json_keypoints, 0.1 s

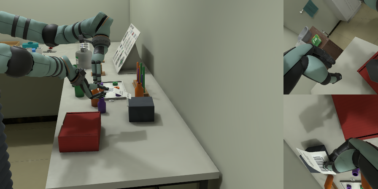R 558 187 942, 90 42 -10, -9 -4 -100, 0, tips 12 34 105, 17 42 105, 3 43 104. L 541 26 1040, -1 -1 -100, 0 100 -1, 24, tips 13 -21 105, 17 -58 106, 4 -58 105. Base. Camera 651 -1088 1383, 4 94 -34, 100 -4 0
{"right": {"points": [449.7, 137.0, 953.4, 559.0, 187.6, 951.5, 557.2, 186.8, 931.6], "thumb": [12.5, 34.4, 104.7], "index": [17.3, 41.8, 105.4], "middle": [3.2, 43.4, 104.4]}, "left": {"points": [542.0, 26.5, 1160.1, 541.4, 47.9, 1040.0, 541.2, 3.7, 1040.2], "thumb": [12.8, -21.2, 104.7], "index": [17.2, -58.1, 105.6], "middle": [3.5, -57.7, 105.2]}, "base": [0.0, 0.0, 0.000]}

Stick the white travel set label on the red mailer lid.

{"right": {"points": [444.6, 133.5, 956.3, 553.9, 184.2, 955.3, 552.2, 183.4, 935.3], "thumb": [16.1, 50.9, 98.3], "index": [16.5, 31.4, 101.3], "middle": [3.6, 38.7, 102.1]}, "left": {"points": [535.8, 22.4, 1163.0, 535.7, 44.1, 1043.0, 535.5, 0.1, 1043.1], "thumb": [12.7, -21.3, 104.7], "index": [17.3, -58.1, 105.6], "middle": [3.5, -57.3, 105.4]}, "base": [-0.5, -0.5, 0.000]}
